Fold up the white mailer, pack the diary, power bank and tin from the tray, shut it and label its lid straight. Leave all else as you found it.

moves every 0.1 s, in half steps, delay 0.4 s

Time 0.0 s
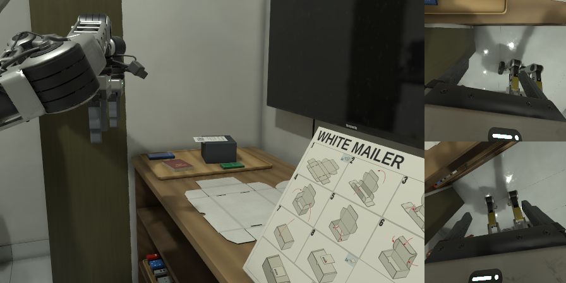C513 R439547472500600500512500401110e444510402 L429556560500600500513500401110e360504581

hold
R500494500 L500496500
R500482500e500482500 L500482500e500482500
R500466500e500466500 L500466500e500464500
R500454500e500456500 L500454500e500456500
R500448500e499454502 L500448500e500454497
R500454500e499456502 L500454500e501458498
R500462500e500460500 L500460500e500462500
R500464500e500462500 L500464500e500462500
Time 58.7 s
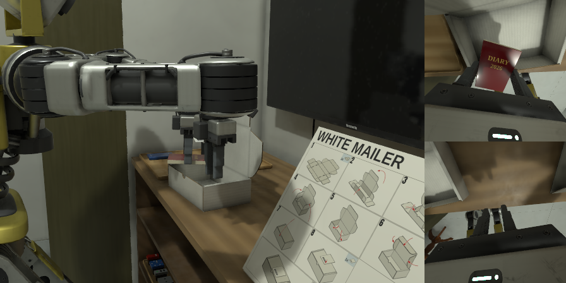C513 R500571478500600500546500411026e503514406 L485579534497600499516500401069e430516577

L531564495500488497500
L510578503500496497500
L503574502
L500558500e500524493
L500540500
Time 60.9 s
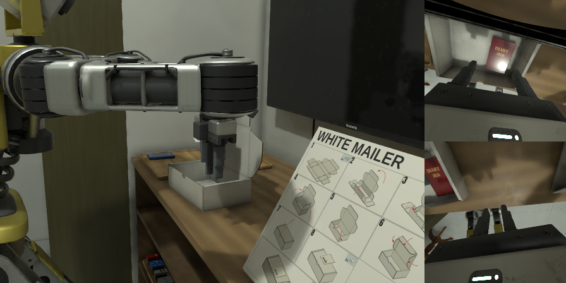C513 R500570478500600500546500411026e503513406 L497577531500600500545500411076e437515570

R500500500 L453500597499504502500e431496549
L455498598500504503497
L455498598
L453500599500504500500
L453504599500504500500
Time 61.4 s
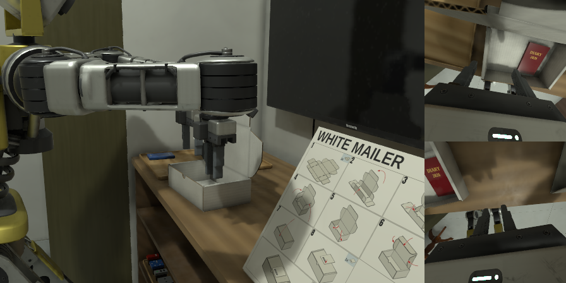C513 R500571478500600500546500411026e503514405 L483576557500600499542499409076e418514587

L455510598500504500496
L454518595502508501500e450504516
L455526593502508501500e455504512
L460524597500506500500e461504509
L462520601500506500500
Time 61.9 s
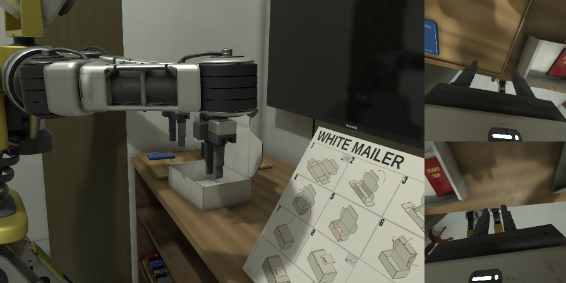C513 R500570478500600500546500411026e503514406 L470577584500600499538499408069e399516596

L467510602
L469506598503504500497
L475504583
L481504560
L490502532
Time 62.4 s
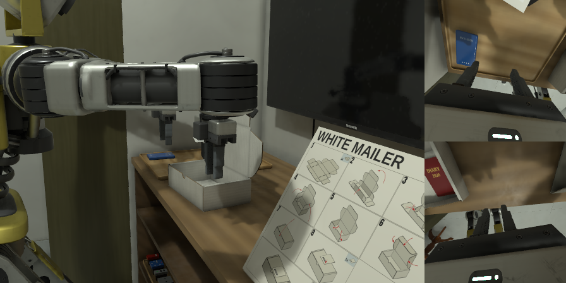C513 R500571478500600500546500411026e503513406 L459582612500600499532499405069e389517598

L499500509
hold
hold
hold
hold
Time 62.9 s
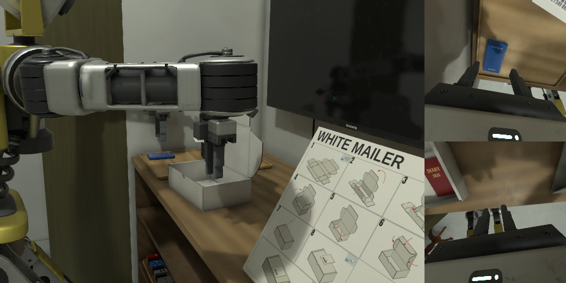C513 R500570478500600500546500411026e503513406 L455583625500600500531500405066e389518598

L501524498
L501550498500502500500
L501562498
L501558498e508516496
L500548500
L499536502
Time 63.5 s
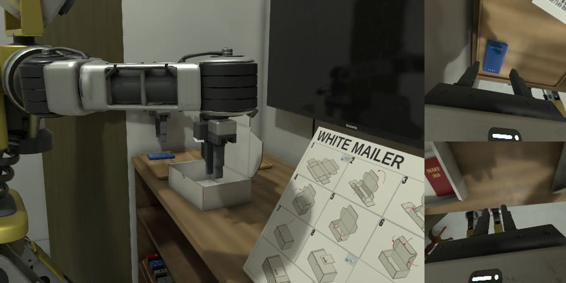C513 R500570478500600500546500411026e503513406 L455586625500600500531500405066e390520598

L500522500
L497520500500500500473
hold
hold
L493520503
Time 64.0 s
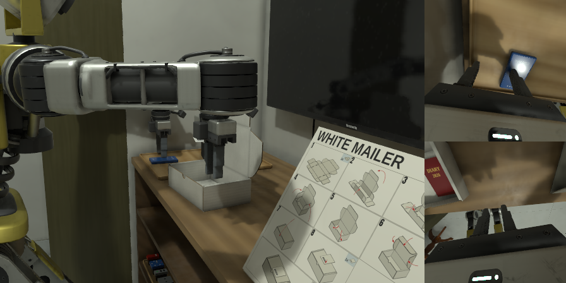C513 R500570477500600500546500411026e503513406 L456598625501600500530500405066e392524597

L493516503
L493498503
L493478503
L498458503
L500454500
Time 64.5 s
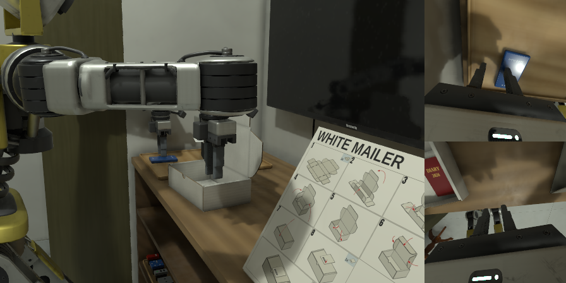C513 R500571477500600500546500411026e503513406 L456598625502600499530498405039e392524597

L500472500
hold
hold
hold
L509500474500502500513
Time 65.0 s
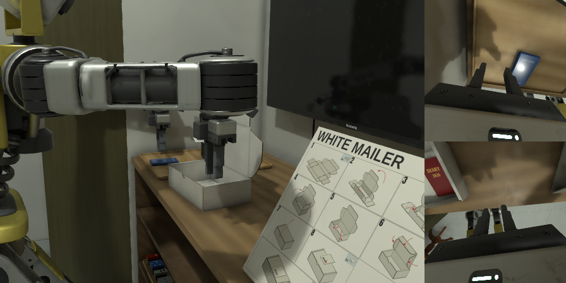C513 R500570478500600500546500411026e503513406 L455590625501600500530500405039e390521598

L514500446500502500532
L518502427500502500500e499492502
L519506425499504502504
L514522446
L508540471
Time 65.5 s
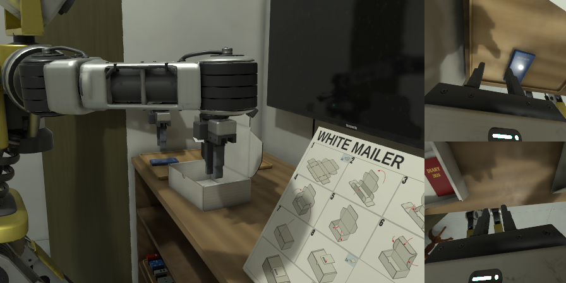C513 R500570478500600500546500411026e503513406 L457590619501600500529500404071e389521598

L503544490
L501536498
L500524500
L500512500
hold
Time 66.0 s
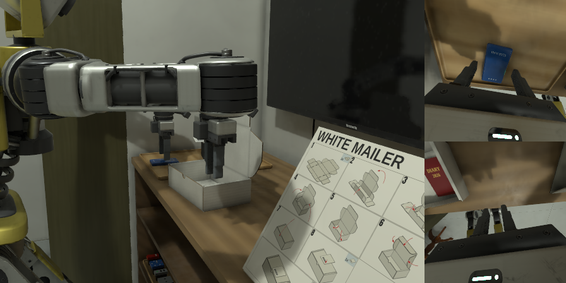C513 R500570478500600500546500411026e503514406 L460597607500600500528500404075e391522597

hold
L500500500501500498464
hold
L500500500500500500500
L500500500
L500496500
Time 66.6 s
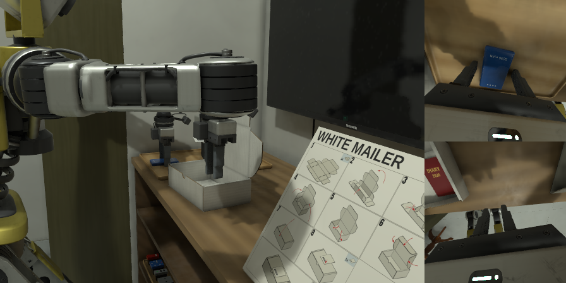C513 R500571478500600500546500411026e503514406 L460600607500600500528500404075e392524597

L500478500
L500458500
L500452500
L500458500
L500474500
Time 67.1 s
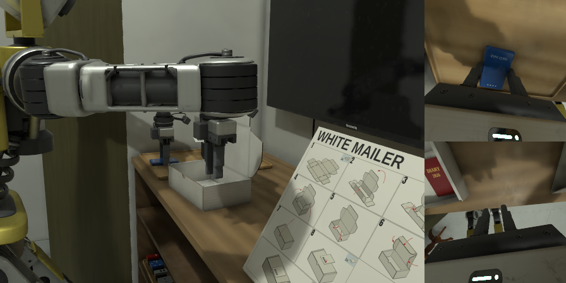C513 R500571478500600500546500411026e503514406 L460598607500600500528500404054e391523597

hold
hold
hold
L511494478500498500500
L524488453500496500500e520492497
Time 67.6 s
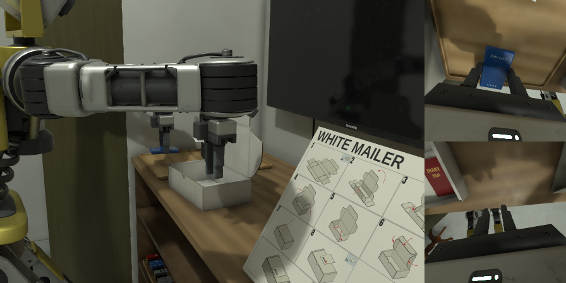C513 R500571478500600500546500411026e503514406 L460590607500600500528500404054e390520598

L533482433500494500500e531488495
L539482422500494500500e537490492
L543482415500492500500e547492489
L544480414500492500500
L542480414499492502500
L543478413498492499500
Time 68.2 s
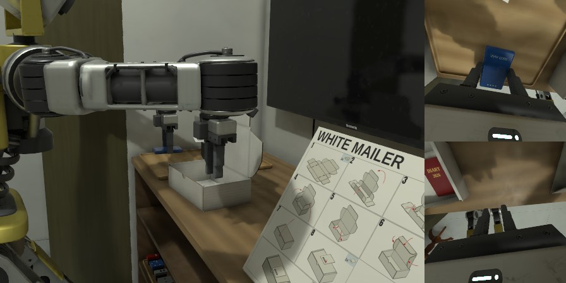C513 R500571478500600500546500411026e503514406 L465587596500600500531500405054e396519596

L543480413498492499500
L543480413500494500500
L544480414500494500500e562486465
L543482415500492500500
L540498420500492500500
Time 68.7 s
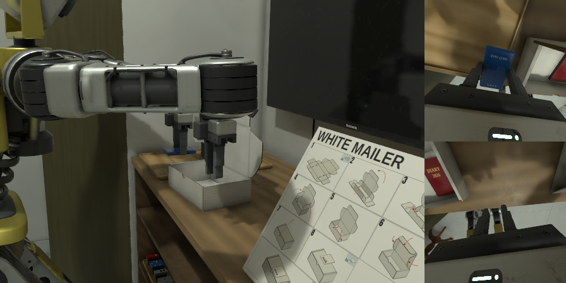C513 R500570478500600500546500411026e503514406 L478582572500600500538500408054e410517591

L534520431500494500500
L521546456498496499500
L508570481
L502576497
L500568500e506528492
